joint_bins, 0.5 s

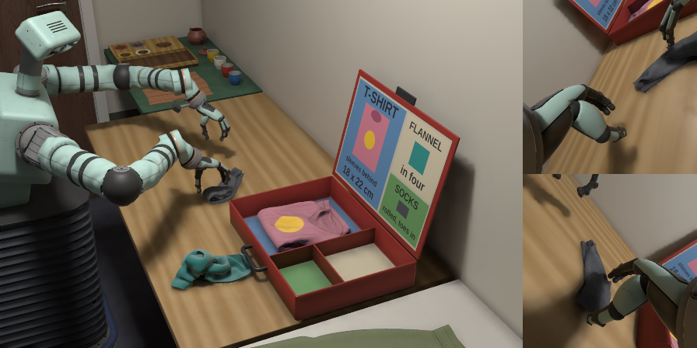R joints 67 87 -54 126 69 -68 82, 547 -269 827, 9 1 -100, 99 10 9, 69, tips 13 -2 104, 18 80 106, 4 80 105. L joints 95 27 -57 80 81 -87 63, 627 -66 871, 0 0 -100, -85 53 0, 35, tips 13 -16 105, 18 -63 105, 4 -63 105. Torso joints 123. Base. Camera 43 -1921 1882, 32 80 -51, 92 -38 -2

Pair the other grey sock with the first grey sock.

126 124 126 124 126 128 126 219 128 128 128 128 128 128 128 128 128 128 128 128 128 128 128 128 110 128 128 128 128 128 128 128 128 128 128 128 128 128
